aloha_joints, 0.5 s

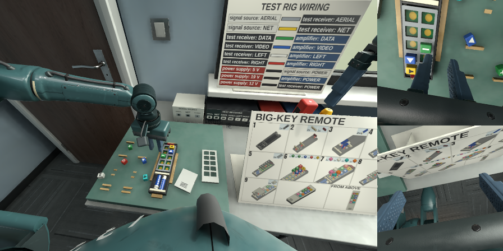R joints 126 63 -93 106 -65 113 -133, 379 -307 346, 1 1 -100, 0 -100 -1, 110. L joints 105 42 -115 114 94 -72 -117, 409 165 92, 1 1 -100, 11 99 1, 24. Torso joints 323. Base. Camera 112 10 496, 72 9 -68, 12 -99 0
[1.834, 0.730, -2.013, 1.993, 1.634, -1.261, -2.038, 0.22, 2.191, 1.103, -1.616, 1.844, -1.140, 1.964, -2.317, 1.00, 0.323, 0.000, 0.000, 0.000]

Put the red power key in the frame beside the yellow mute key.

[1.864, 1.113, -2.075, 2.123, 1.554, -1.304, -2.490, 0.22, 2.190, 1.103, -1.616, 1.844, -1.142, 1.963, -2.318, 1.00, 0.323, 0.000, 0.000, 0.000]
